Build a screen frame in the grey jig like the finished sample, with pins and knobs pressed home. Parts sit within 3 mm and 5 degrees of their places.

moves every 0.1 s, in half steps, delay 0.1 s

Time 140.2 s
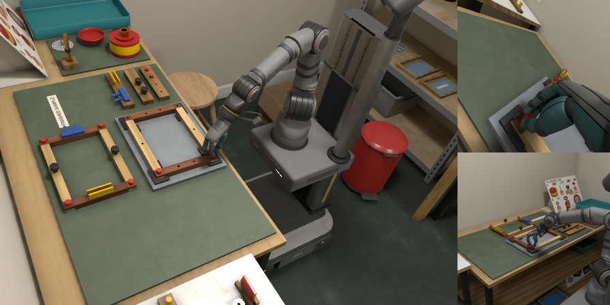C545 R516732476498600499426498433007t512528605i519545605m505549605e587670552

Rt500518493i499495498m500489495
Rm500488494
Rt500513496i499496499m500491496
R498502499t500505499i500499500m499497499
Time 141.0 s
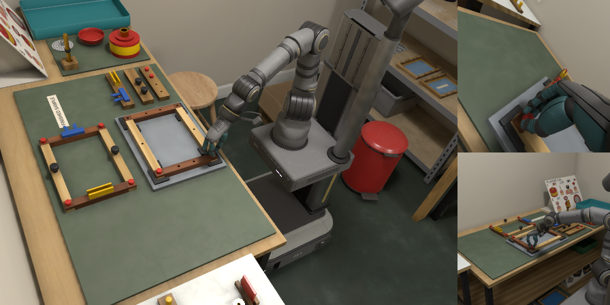C545 R516732476498600499426498433010t512526605i520546605m505551605e587670552

Rt500495500i500508500m500506500
Rt501490500i500514500m500511500
Rt501492500i500513500m500509500
R497496501
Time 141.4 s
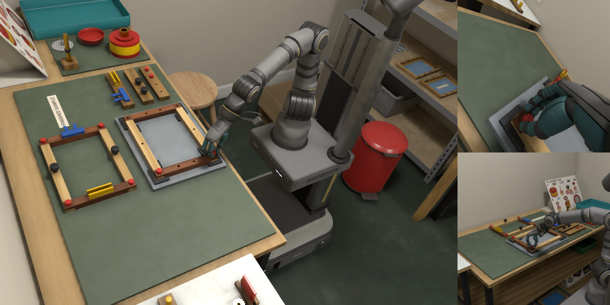C545 R516732476498600499426498433025t512520605i520556605m505559605e587670552

R497494501
R497488501
R498482499m501500500
R496478499501500498500
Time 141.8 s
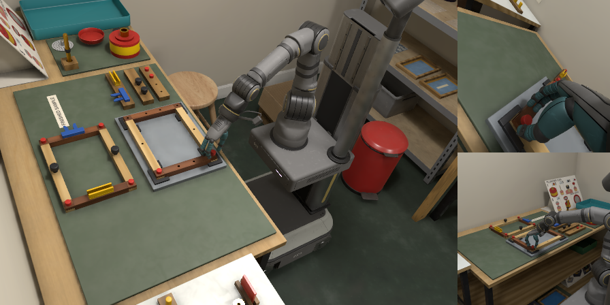C545 R516731476498600499426498433033t513517605i520562605m505563605e587670552

R493478497501500496500
R482484491
R473490485
R468496483
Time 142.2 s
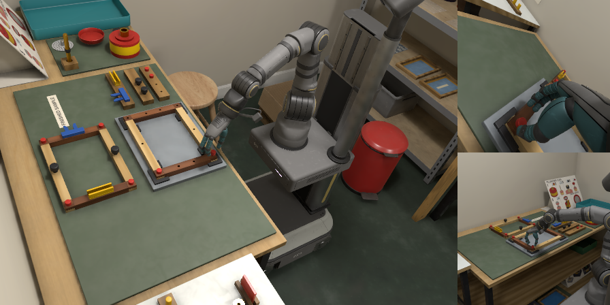C545 R515728476500600500426499433033t513516605i520562605m506563605e587670550

R470502484
R478508489
R487516495
R494520498
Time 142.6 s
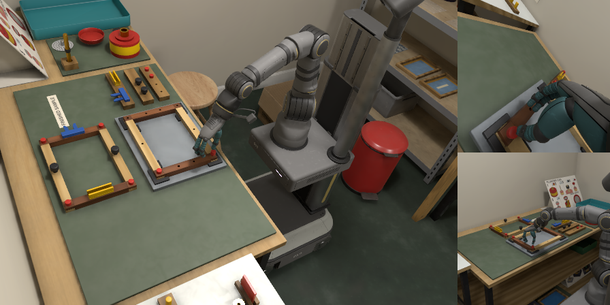C545 R511728473500600500426500433033t513516605i520562605m506563605e586670545

R498522499
R500522500
R500528500501500498500
R498534499
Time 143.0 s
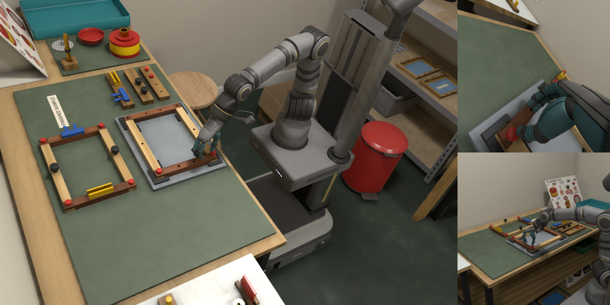C545 R510730473500600500426499433034t512516604i520562605m506563605e586670544

R497538501
R497538501
hold
Rt502501501
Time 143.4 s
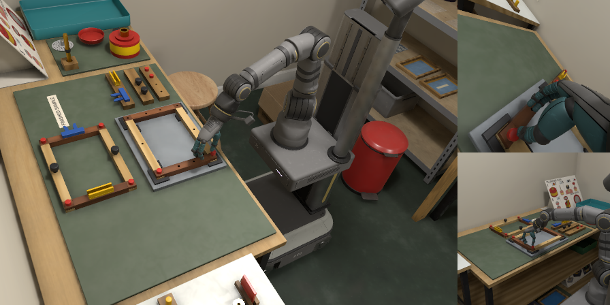C545 R510730473501600500426501433034t512516604i520562605m506563605e586670542

hold
hold
R497540501
R498542499
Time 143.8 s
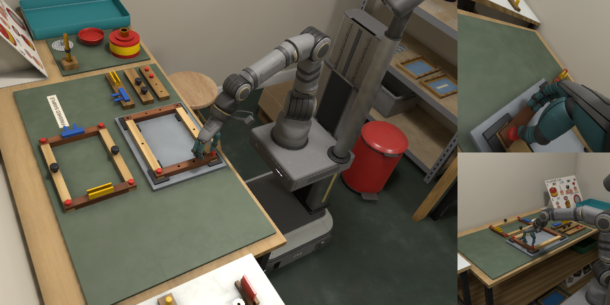C545 R511732473502600501426502433032t513518604i520562605m506563605e586671542

Rt502499502
hold
hold
R499520502
R499510502
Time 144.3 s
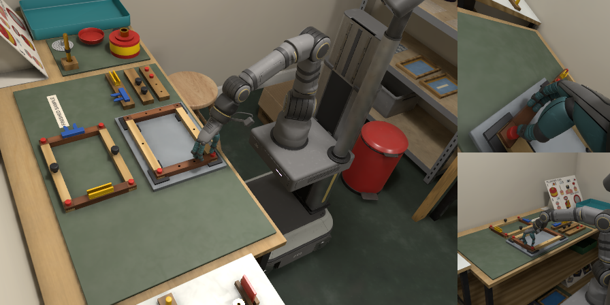C545 R510731473501600500426501433032t513518605i520562605m506563605e586670542

R499496502
R498482499t501498501
R498470499
R498460499t500498500
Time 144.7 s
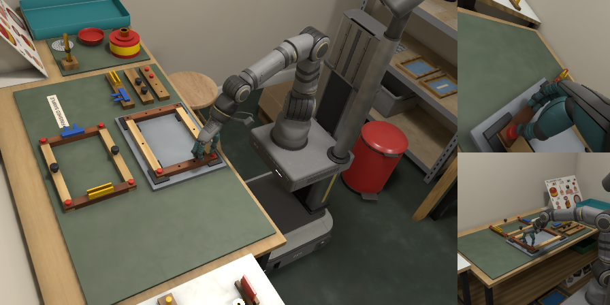C545 R510730473501600500426501433033t514516606i520562605m506563605e586671543

R499468502t499500499
hold
hold
hold
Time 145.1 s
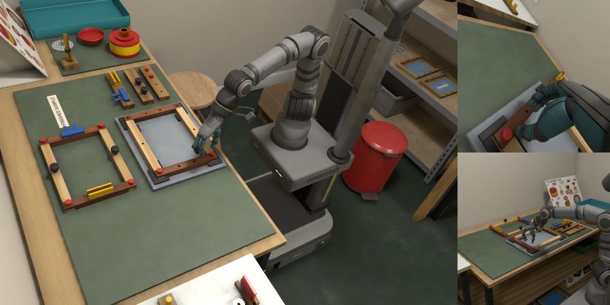C545 R510726473500600500426500433033t513516605i520562605m506563605e586670545

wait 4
R497502501
hold
hold
hold
B500499500
B502491500
B504477500
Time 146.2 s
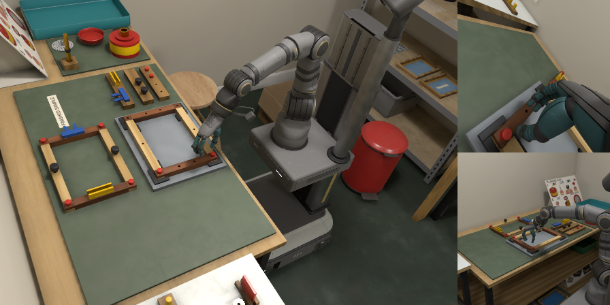C545 R510726474500600500426500433033t513516605i520562605m506563605e585670545

B507460500
B509449500
B511444500
B510447500
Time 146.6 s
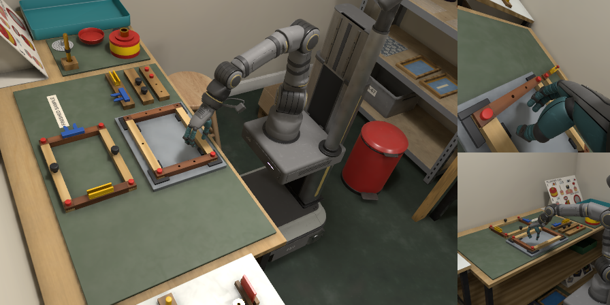C545 R499726487500600500426500433033t513516605i520562605m506563605e573670560

B508456500
B505470500
hold
hold
